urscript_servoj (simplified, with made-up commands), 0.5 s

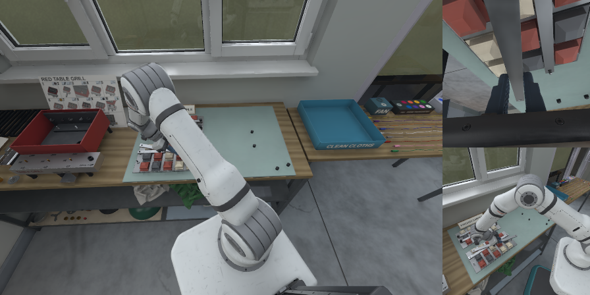R joints -17 53 90 -24 67 -21, 557 66 93, -31 -49 -81, 81 -59 4, 18. Torso joints 549. Base. Head -27 52. Camera -9 116 793, 55 -28 -79, -46 -89 0
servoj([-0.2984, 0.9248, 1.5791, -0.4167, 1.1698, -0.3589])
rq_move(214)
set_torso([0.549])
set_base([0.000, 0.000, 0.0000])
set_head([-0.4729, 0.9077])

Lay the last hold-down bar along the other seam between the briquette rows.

servoj([-0.3836, 0.9861, 1.5121, -0.4838, 1.2329, -0.4403])
rq_move(235)
set_base([0.000, 0.000, 0.0002])
